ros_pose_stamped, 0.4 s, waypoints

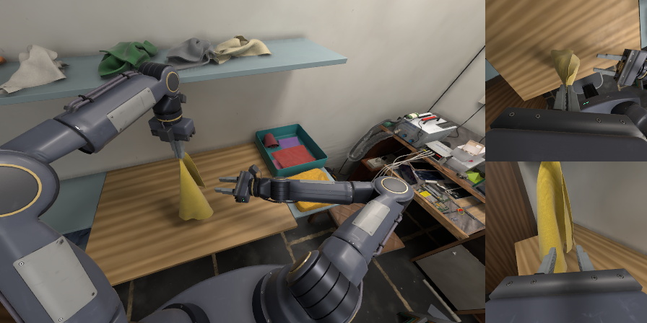R 451 -51 1016, 49 85 -21, 87 -50 0, 39. L 486 57 1177, -7 5 -100, -49 -87 -1, 3. Base. Camera 50 -23 1570, 65 -19 -73, -28 -96 0
right_pose: {position: {x: 0.4509, y: -0.0508, z: 1.0165}, orientation: {x: -0.674, y: -0.390, z: -0.543, w: 0.315}}
right_gripper: {position: 0.0387}
left_pose: {position: {x: 0.4864, y: 0.0565, z: 1.1769}, orientation: {x: -0.966, y: 0.254, z: 0.041, w: 0.015}}
left_gripper: {position: 0.0025}
base: {forward: 0.0000, left: 0.0000, turn_left: 0.000}

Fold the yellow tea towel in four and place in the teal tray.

right_pose: {position: {x: 0.4509, y: -0.0509, z: 1.0165}, orientation: {x: -0.674, y: -0.389, z: -0.543, w: 0.314}}
left_pose: {position: {x: 0.4816, y: 0.0574, z: 1.1794}, orientation: {x: -0.941, y: 0.327, z: 0.077, w: 0.031}}
left_gripper: {position: 0.0021}
base: {forward: 0.0000, left: 0.0006, turn_left: 0.000}
